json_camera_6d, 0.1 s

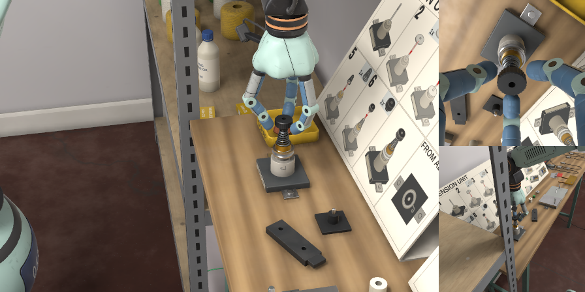R 99 -42 1116, 3 83 56, 98 -14 15, 32, tips 0 -24 146, 21 12 146, -21 12 147. Camera 703, -3 -83 -56
{"arm": {"position": [0.099, -0.042, 1.116], "rotation": [-0.201, -0.548, 0.812, 0.979, -0.137, 0.149], "gripper": 0.032, "thumb": [0.000, -0.024, 0.146], "index": [0.021, 0.012, 0.146], "middle": [-0.021, 0.012, 0.147]}}

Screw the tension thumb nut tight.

{"arm": {"position": [0.099, -0.041, 1.116], "rotation": [-0.617, -0.427, 0.662, 0.786, -0.372, 0.493], "gripper": 0.032, "thumb": [0.000, -0.024, 0.146], "index": [0.021, 0.012, 0.146], "middle": [-0.021, 0.012, 0.147]}}
